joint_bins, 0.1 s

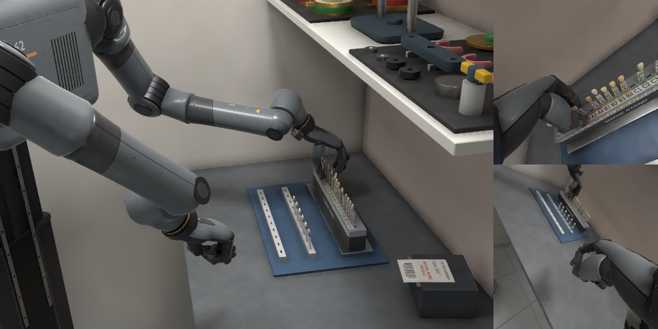R joints 93 47 -120 103 -118 9 -145, 442 -18 157, 1 0 -100, 46 89 0, 0, tips 36 77 95, 30 110 121, 6 41 65, -13 37 59. L joints -6 34 3 89 11 -52 40, 502 545 103, 4 2 -100, -81 -58 -4, 25, tips 24 -29 124, 25 -65 124, 6 -76 125, -15 -76 121. Torso joints 876. Base. Camera 890 -783 804, -38 81 -44, 91 41 -4

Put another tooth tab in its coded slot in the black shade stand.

128 128 128 128 128 128 128 0 128 128 128 128 128 128 128 128 128 128 128 128 128 129 129 131 129 126 128 65 128 128 128 128 128 128 128 128 128 128 128 128 128 128 128 128
